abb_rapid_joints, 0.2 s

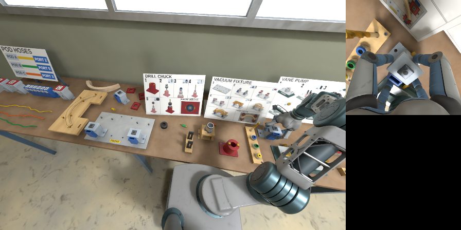R joints 73 -39 35 89 0 56 57, 471 -403 898, 0 0 -100, -2 -100 0, 72, tips 0 -46 157, 46 0 157, 0 45 157, -47 0 158. Torso joints 586. Base. Head 10 54. Camera 12 175 1549, 58 10 -81, 17 -99 0
MoveAbsJ [73.1,-39.1,35.0,89.3,-0.2,55.6,57.5], vmax, fine, tool0;
g_MoveTo 71.6;
Set_thumb [0.0,-45.9,157.1];
Set_index [45.7,0.0,157.5];
Set_middle [0.0,44.7,157.3];
Set_ring [-47.2,0.0,157.7];
Set_torso [585.8];
Set_base [0.0,0.0,0.0];
Set_head [9.8,53.8];

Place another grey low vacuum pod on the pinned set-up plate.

g_MoveTo 51.0;
Set_thumb [0.0,-24.7,150.9];
Set_index [13.2,0.0,145.3];
Set_middle [0.0,13.0,145.9];
Set_ring [-13.8,0.0,145.6];
